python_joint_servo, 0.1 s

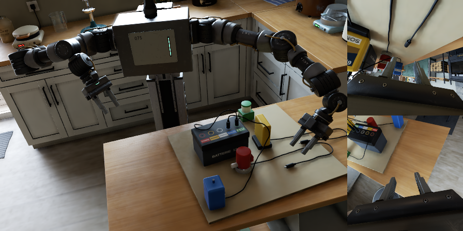R joints 97 48 -74 135 -70 -4 127, 477 -156 244, 38 50 -78, 79 -61 0, 50. L joints 92 56 -123 42 -35 65 45, 618 564 100, 37 -63 -68, 87 50 0, 46. Torso joints 735. Base. Camera 1507 230 939, -80 -11 -59, -5 99 -12
right.servo_j([1.701, 0.846, -1.299, 2.354, -1.220, -0.079, 2.209])
right.gripper.move(0.050)
left.servo_j([1.614, 0.985, -2.146, 0.727, -0.605, 1.130, 0.791])
left.gripper.move(0.046)
torso.move(0.735)
base.move(0.000, 0.000, 0.000)

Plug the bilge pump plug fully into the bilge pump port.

right.servo_j([1.700, 0.845, -1.300, 2.352, -1.220, -0.079, 2.208])
left.servo_j([1.539, 0.967, -2.091, 0.708, -0.572, 1.105, 0.805])
left.gripper.move(0.033)
